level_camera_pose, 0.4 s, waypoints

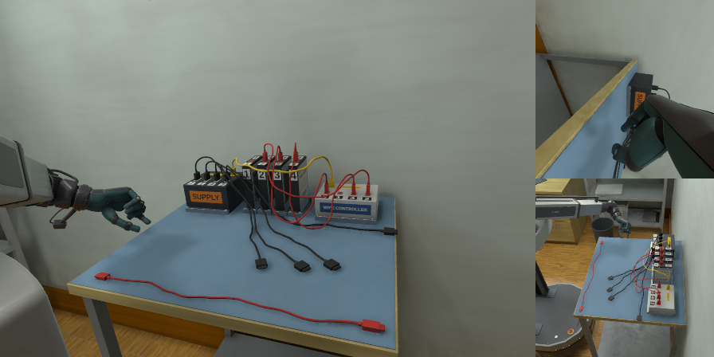R -360 338 743, 75 60 -28, 35 0 94, 8, tips 15 28 122, 15 67 123, 7 36 87, -9 31 78, -18 32 70. Base. Camera 386, -3 31 95, 100 9 0
R410585436575560472535500594008t500500500i500500500m500500500r500500500l500500500 B500500500

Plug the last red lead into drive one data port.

Rr500501499l500501501 B442500500
